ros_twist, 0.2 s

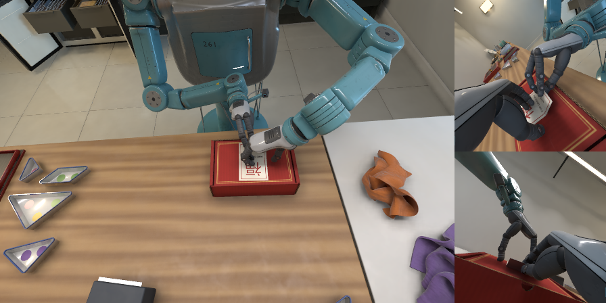R 522 77 92, 82 24 -51, 56 -22 80, 0, tips 15 41 124, 20 50 126, 4 54 125. L 568 105 88, 0 0 -100, 0 100 0, 44, tips 15 -18 124, 21 -76 125, 4 -76 125. Base. Camera 885 45 633, -53 -6 -84, 0 100 -7

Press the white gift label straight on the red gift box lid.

right_twist: {linear: {x: 0.000, y: 0.000, z: 0.000}, angular: {x: 0.00, y: 0.00, z: 0.00}}
right_gripper: {position: 0.000}
right_thumb: {thumb_x: 0.000, thumb_y: 0.000, thumb_z: 0.000}
right_index: {index_x: 0.000, index_y: 0.000, index_z: 0.000}
right_middle: {middle_x: 0.000, middle_y: 0.000, middle_z: 0.000}
left_twist: {linear: {x: 0.000, y: -0.001, z: -0.043}, angular: {x: 0.00, y: 0.00, z: 0.00}}
left_gripper: {position: 0.044}
left_thumb: {thumb_x: 0.000, thumb_y: 0.000, thumb_z: 0.000}
left_index: {index_x: 0.000, index_y: 0.000, index_z: 0.000}
left_middle: {middle_x: 0.000, middle_y: 0.000, middle_z: 0.000}
cmd_vel: {linear: {x: 0.000, y: 0.000}, angular: {z: 0.00}}
